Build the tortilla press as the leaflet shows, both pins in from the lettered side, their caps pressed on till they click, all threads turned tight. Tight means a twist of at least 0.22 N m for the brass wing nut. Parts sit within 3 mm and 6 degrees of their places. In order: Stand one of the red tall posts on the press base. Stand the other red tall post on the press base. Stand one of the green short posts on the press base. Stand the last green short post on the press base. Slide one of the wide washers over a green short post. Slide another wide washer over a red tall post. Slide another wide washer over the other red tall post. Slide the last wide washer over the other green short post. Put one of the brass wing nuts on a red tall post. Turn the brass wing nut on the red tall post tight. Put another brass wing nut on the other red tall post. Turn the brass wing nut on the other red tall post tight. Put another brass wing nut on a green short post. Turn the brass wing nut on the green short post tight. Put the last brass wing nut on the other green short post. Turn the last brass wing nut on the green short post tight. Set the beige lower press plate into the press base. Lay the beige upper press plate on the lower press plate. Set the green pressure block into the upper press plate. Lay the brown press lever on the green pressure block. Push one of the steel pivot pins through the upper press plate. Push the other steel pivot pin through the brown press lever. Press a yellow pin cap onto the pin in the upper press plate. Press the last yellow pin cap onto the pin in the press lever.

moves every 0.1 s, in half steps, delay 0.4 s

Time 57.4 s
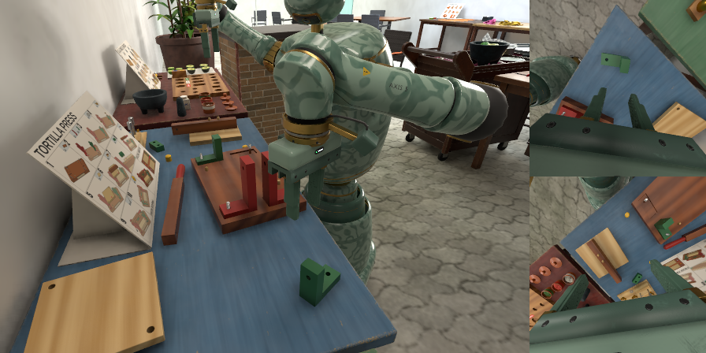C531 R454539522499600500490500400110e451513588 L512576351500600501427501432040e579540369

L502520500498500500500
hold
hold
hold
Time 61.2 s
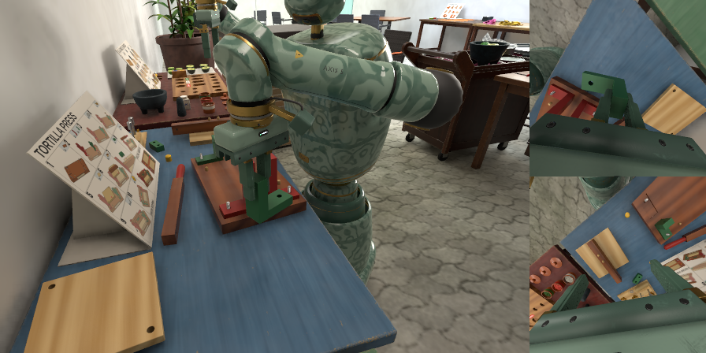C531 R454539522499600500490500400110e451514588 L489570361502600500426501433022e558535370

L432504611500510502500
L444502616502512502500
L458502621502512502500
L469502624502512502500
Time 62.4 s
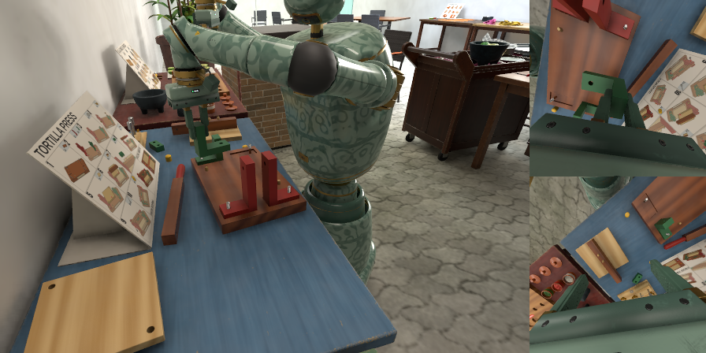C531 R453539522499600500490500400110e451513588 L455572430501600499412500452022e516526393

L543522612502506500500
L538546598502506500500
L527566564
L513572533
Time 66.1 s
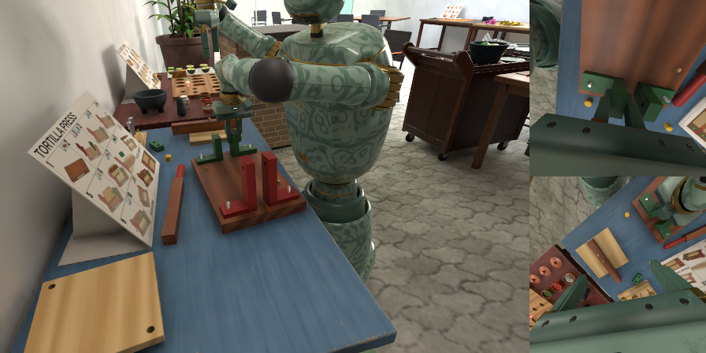C531 R453539522499600500490500400110e451513588 L470598477497600502408498461022e501535409

L500506502496500496500
hold
hold
L500498500500500500500
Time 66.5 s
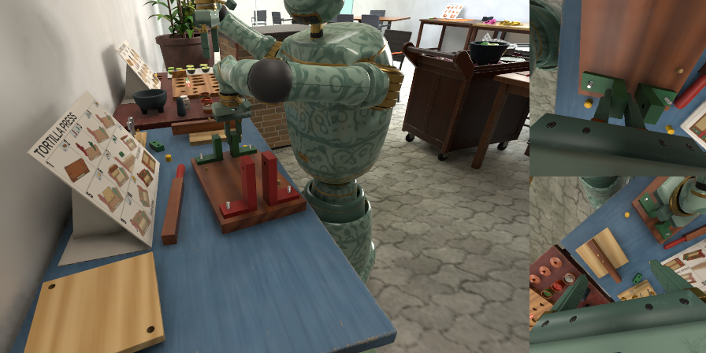C531 R453539522500600500490500400110e451513588 L470599477499600501408500462022e500536411

hold
hold
hold
hold
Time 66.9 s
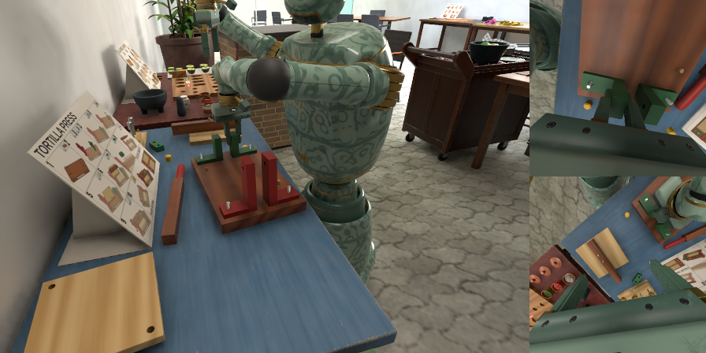C531 R454539522499600500490500400110e451513588 L469600477501600499408500462022e499535412

L502500500500500500514
hold
hold
hold
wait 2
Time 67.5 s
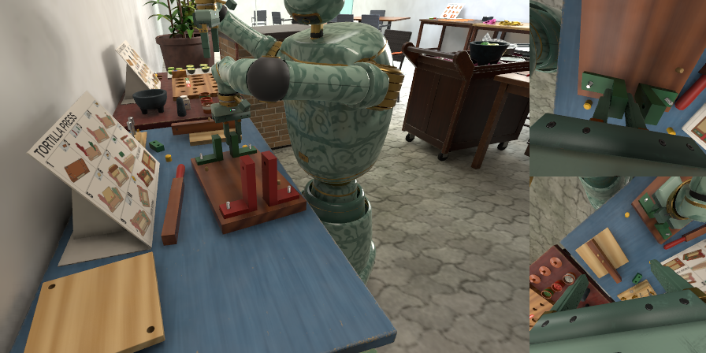C531 R453539522499600500490500400110e451513588 L469600477501600499408500462036e499535412

R492506501500504500460 L500488500
R480516502500508500460 L500474500
R460534503500516500460 L500448500
R439550505500526500461 L500420496
R417564507500542500500 L506396480
R403574508500554500500 L515388461
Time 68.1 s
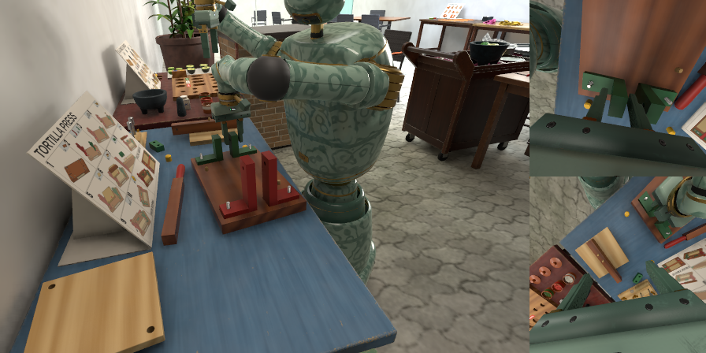C531 R452540522500600500488500401080e450514588 L469598477501600499408500462036e499535412

R397582507502564502500 L530406430
R395584509502570502500 L540432403
R395582507500576502500 L548464384
R395582507500578502500 L550488378
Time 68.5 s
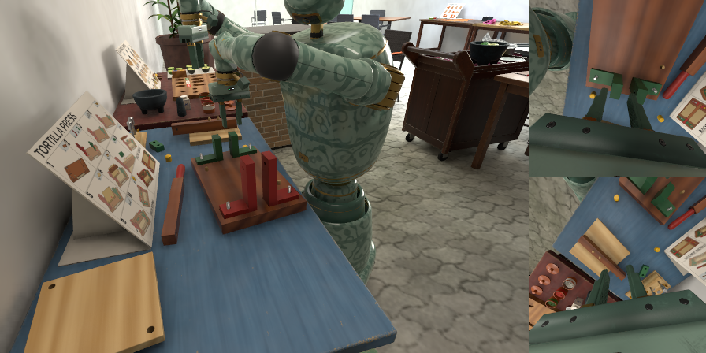C531 R438551523500600500466500406031e448520590 L470581475500600499408500462036e503524411

R395582509502578502500 L551502374
R395582509502578502500 L553506372
R395582509500576504500 L553506372e601540426
R395582509500570504500 L553504374e604540438
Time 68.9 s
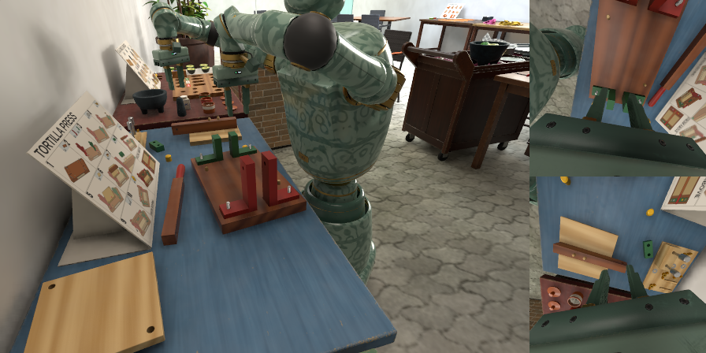C531 R416568524501600500424501435031e444529589 L478568454500600500407500462036e517516397

R397582509500564504500 L553504374
R399582508500556504500 L553506374
R413572505500542502500 L550520378
R433564504500528502500 L546538387
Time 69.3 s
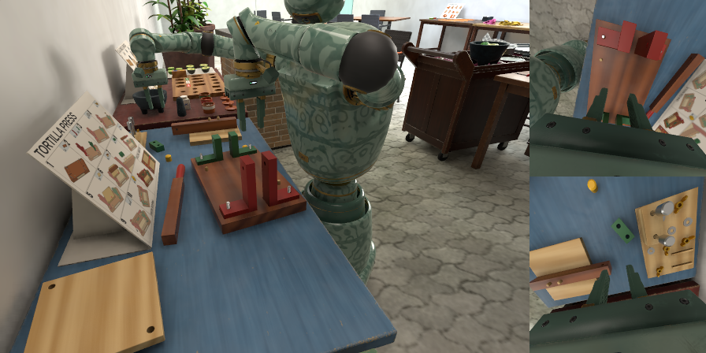C531 R394586526501600500401501484031e439538583 L489569428500600500407500462036e538522379

R462548503502514504500 L535558417
R486534501 L522570450
R498516500 L512560477498500500500
L505542490
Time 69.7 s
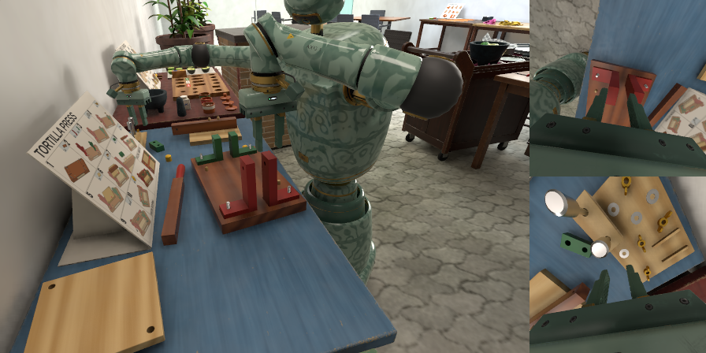C531 R374602527502600500402502520031e434546570 L499572403500600500407500462036e560531371

L502520498
hold
hold
hold
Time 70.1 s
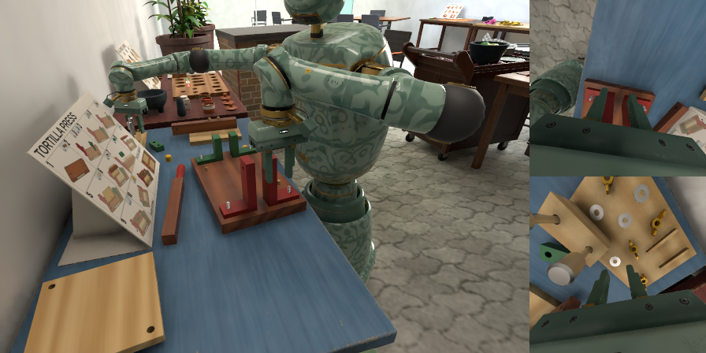C531 R371608527500600500403500524031e433550565 L503584393501600500407501462036e570540369

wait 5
R503504488498500500500
R504512478
R504522482
R501530494
R500532500
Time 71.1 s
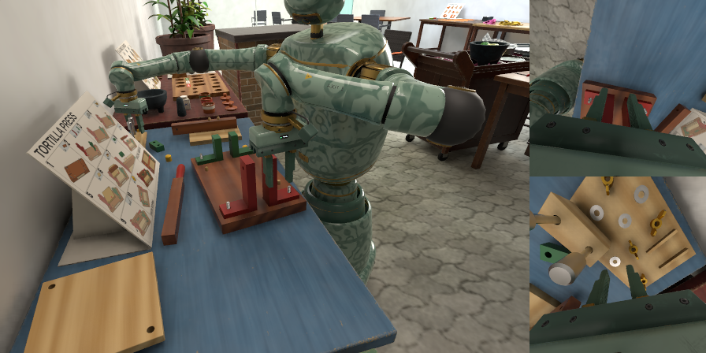C531 R371608527500600500403500524031e433550565 L503586393501600500407500462036e570542368

R502528500
R502516500
hold
hold
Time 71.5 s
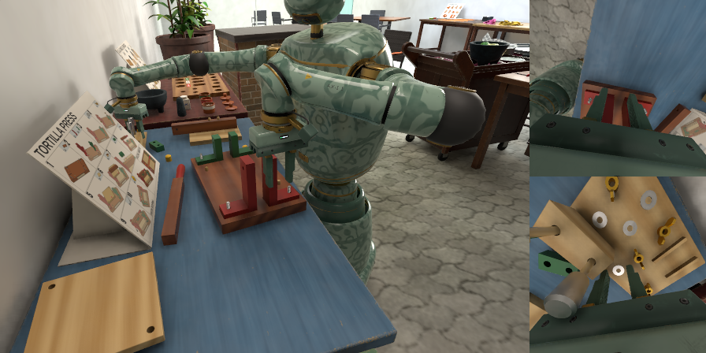C531 R371613524500600500403500524031e433553563 L503586393501600500407500462036e570542368

R500502500
hold
hold
R500502500500500500497
hold
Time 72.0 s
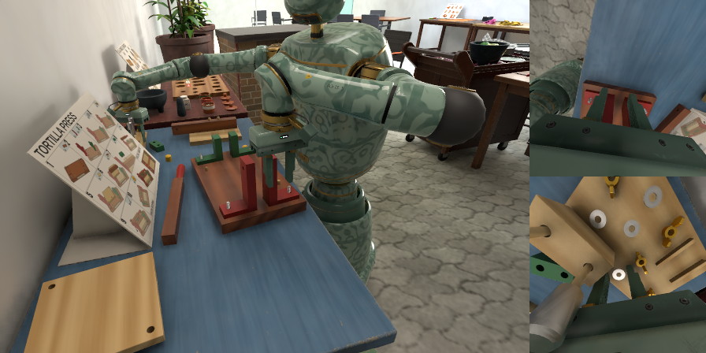C531 R371616524500600499403500524031e433555562 L503586393501600500407500462036e570542368

R502502500500498500497
hold
R502502500500500500497
hold
R500502502500500500497
